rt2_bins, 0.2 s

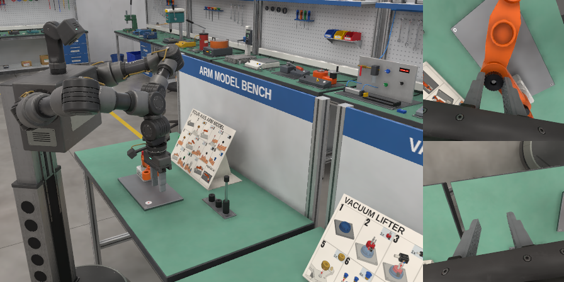R 529 -298 249, 0 0 -100, -70 71 -1, 44. L 404 110 179, 0 0 -100, -99 13 0, 29. Base. Camera 913 -1543 907, -15 92 -36, 99 16 0

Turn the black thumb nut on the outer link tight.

0 128 128 128 128 128 128 153 128 128 129 129 128 46 255 128 128 128
